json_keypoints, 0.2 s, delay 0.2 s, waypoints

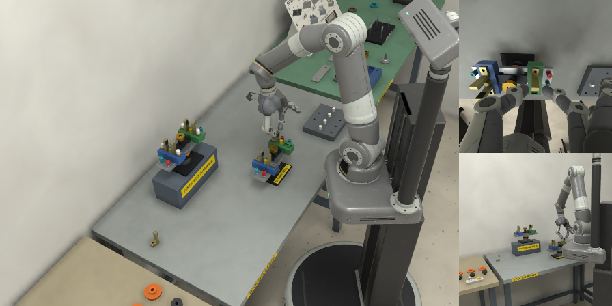R 326 -257 175, -16 7 -98, -52 -85 3, 25, tips 0 -25 176, 30 122 160, 0 23 178, -30 120 160. Base. Camera 386 1240 1494, 6 -72 -69, -100 -3 -6
{"arm": {"points": [345.8, -265.0, 292.9, 338.3, -238.0, 174.1, 314.7, -276.2, 175.4], "thumb": [0.0, -25.1, 175.5], "index": [30.3, 121.8, 159.5], "middle": [0.0, 23.2, 178.4], "ring": [-30.3, 119.6, 160.4]}, "base": [0.0, 0.0, 0.000]}

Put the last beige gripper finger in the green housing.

{"arm": {"points": [364.9, -217.2, 327.2, 352.5, -191.8, 208.3, 338.4, -235.6, 209.3], "thumb": [0.0, -26.1, 176.6], "index": [30.3, 124.9, 156.6], "middle": [0.0, 23.6, 178.3], "ring": [-30.3, 124.0, 157.0]}, "base": [0.2, 0.0, 0.001]}
